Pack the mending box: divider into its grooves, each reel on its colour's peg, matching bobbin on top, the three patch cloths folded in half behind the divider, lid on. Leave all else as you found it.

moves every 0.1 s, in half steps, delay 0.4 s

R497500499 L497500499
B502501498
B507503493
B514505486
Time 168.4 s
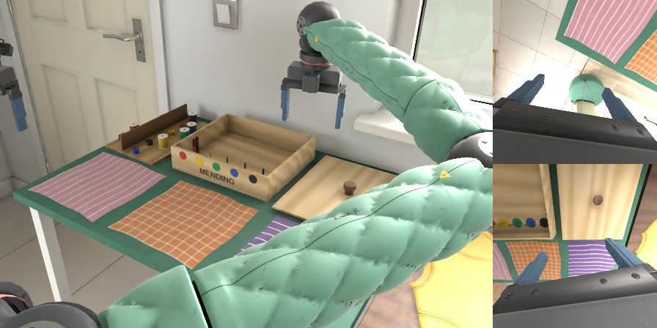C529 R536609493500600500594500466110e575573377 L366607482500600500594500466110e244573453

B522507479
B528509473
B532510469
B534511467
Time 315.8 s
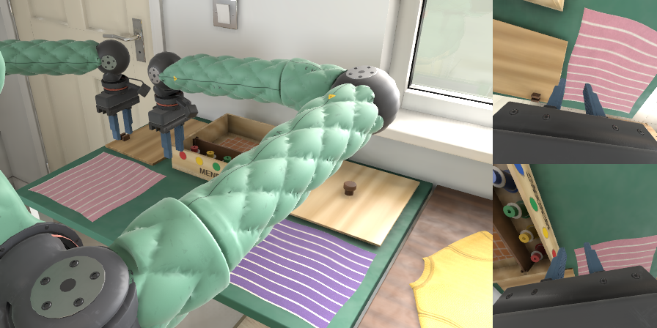C529 R452642515500600500447500415034e547572437 L413642541500600500447500415034e287587523

R441528479e473516524 L441530479
R458536477e482524519 L457536479
R472538479e493520509 L470538480
R481538482 L480540483
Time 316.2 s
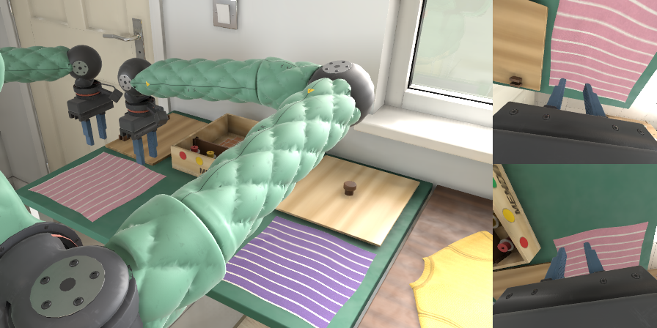C529 R435645511500600500447500415034e538572445 L396645537500600500447500415034e271591513

R485540485 L485540485
R489538483 L488538486
R489538483 L488536486
R493530488 L489530489
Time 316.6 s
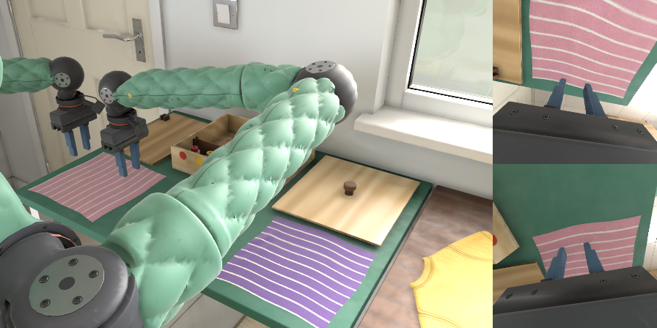C529 R426651507500600500447500415034e533574449 L386651533500600500447500415034e262595506

R495522493 L493522494
L497512497
R497504499
L497502499
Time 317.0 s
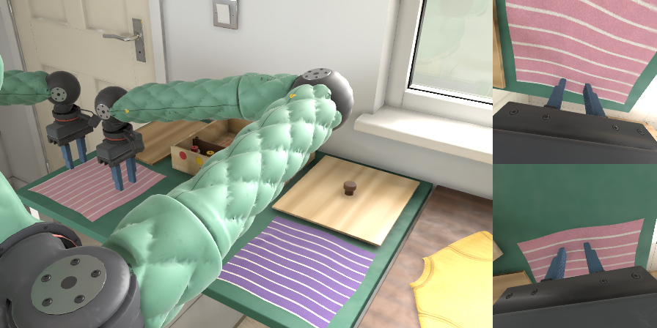C529 R423660504500600500447500415034e533579451 L383659530500600500447500415034e260597503

hold
hold
hold
R498502501 L497502499
R500506500 L497506499
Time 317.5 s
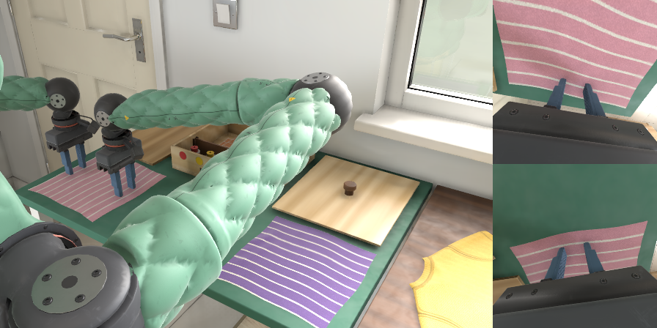C529 R423662503500600500447500415034e532580451 L383662529500600500447500415034e259598503

R499508498 L497508499
R497508499 L498508501
R498506501 L496508502
R498506501 L496506500
L497504499
hold
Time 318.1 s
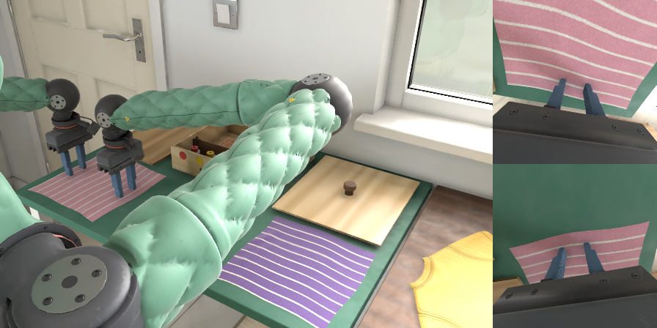C529 R423663503500600500447500415034e533581451 L383663529500600500447500415034e259598503

hold
R499502498500500500496 L497504499500500500496
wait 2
R498504501
R498504501500500500493 L497504499499500498493
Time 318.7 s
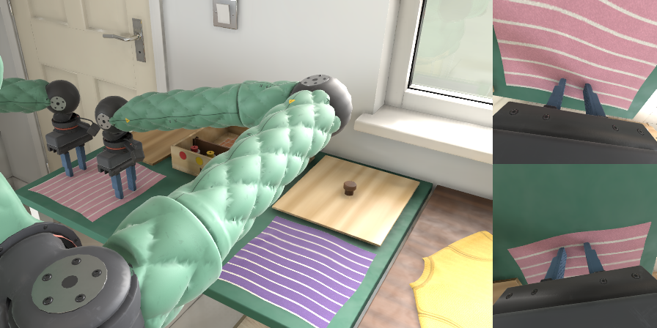C529 R423664503500600500447500415034e533581451 L383664529500600500447500415034e259598503

hold
hold
R497502499499500498493 L497504499500500500494
hold
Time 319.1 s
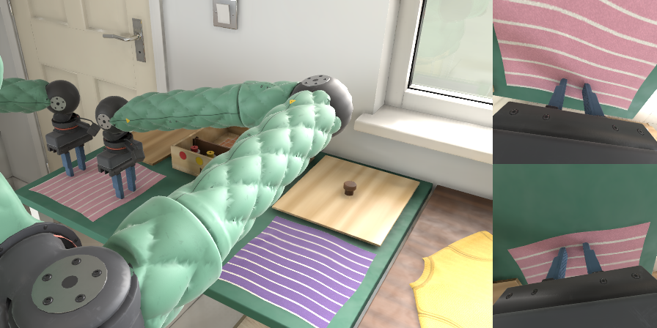C529 R423664503500600500447500415031e533581451 L383664529500600500447500415031e259598503

hold
hold
R498502501500500500494 L498504501500500500493
hold
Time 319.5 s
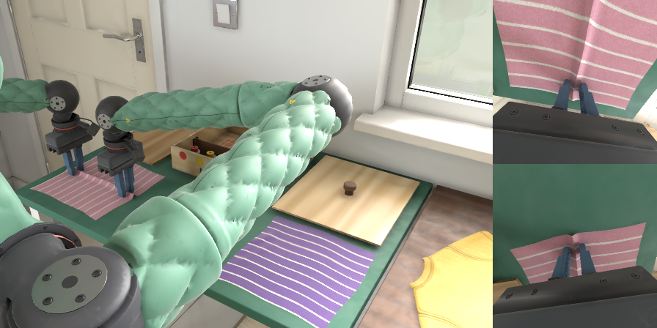C529 R423664503500600500447500415018e533581451 L383664529500600500447500415019e259598503

hold
hold
R497502499500500500496 L497504499500500500496
hold
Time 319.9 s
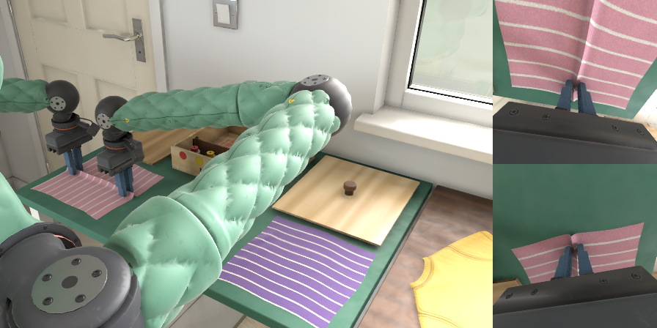C529 R423664503500600500447500415012e532581451 L383664529500600500446500416012e259598503

L497504499500500500497
hold
R497504499500500500495
hold
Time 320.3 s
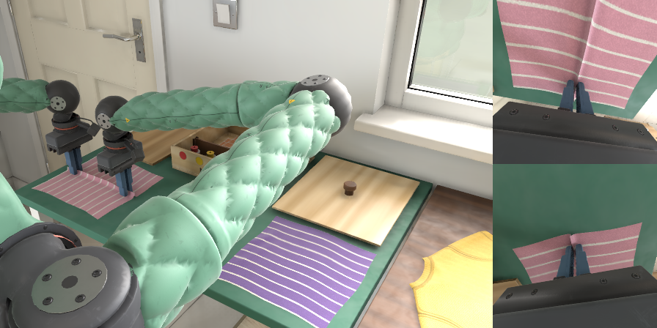C529 R423664503500600500447500415006e532581451 L383664529500600500446500416007e259598503

hold
hold
hold
hold
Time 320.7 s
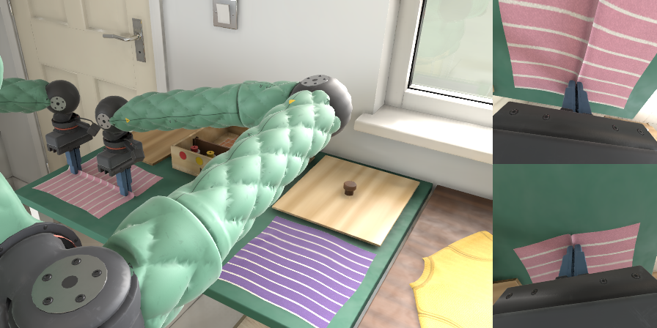C529 R423664503500600500447500415002e532581451 L383664529500600500446500416002e259598503

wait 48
R498500501 L497500499
R498496501 L497496499
R497486499 L497488499
R497476499 L497478499
R497468499 L497468499e507488506
R497464499 L498462501e507484506
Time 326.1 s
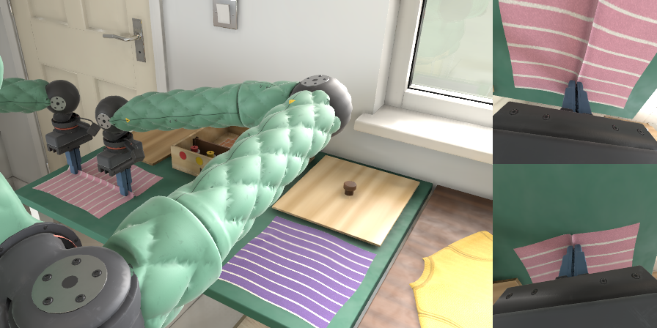C529 R423664503500600500447500415002e532581451 L383664529500600500446500416002e259598503

R497460499 L498458501
R497456499 L497456499
R497454499 L497454499
R497454499 L498456501
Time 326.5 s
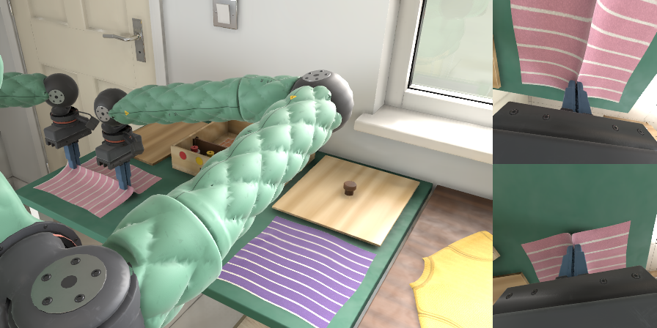C529 R423659503500600500447500415002e533579451 L383659529500600500446500416002e259597503

R498454501 L498456501
R498454501 L497454499
R497454499e504472490 L497454499
R497454499 L497456499
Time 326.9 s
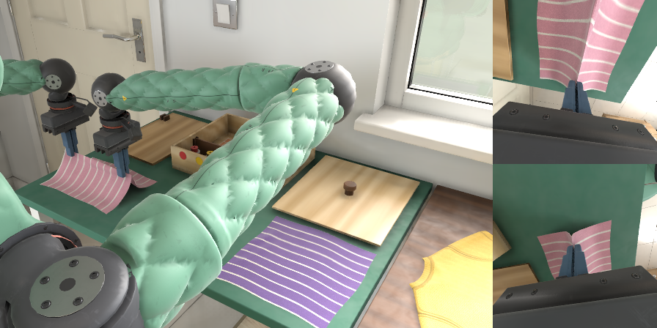C529 R423649503500600500447500415002e533574449 L383649529500600500447500416002e259595502

R497454499 L497456499
R500454500 L500454500
R503454501 L503454501
R506454504 L506454504
